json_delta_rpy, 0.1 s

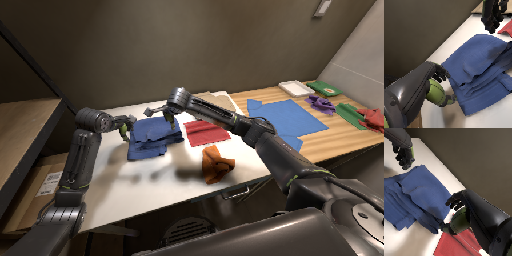R 546 -7 935, 0 0 -100, 96 26 0, 50, tips 15 14 125, 21 79 125, 4 79 125, -13 80 121, -28 82 109. L 532 189 916, -1 0 -100, -100 9 1, 49, tips 15 -15 124, 21 -79 125, 4 -79 125, -13 -80 122, -28 -81 109. Base. Head -12 48. Camera 100 -16 1383, 65 -14 -75, -22 -98 0

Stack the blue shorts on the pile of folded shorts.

{"right": {"position": {"x": -1.2, "y": -0.1, "z": 0.7}}, "left": {"position": {"x": -1.4, "y": -0.1, "z": 0.8}}, "base": {"forward": 4.6, "left": 0.1, "turn_left": 0.0}}
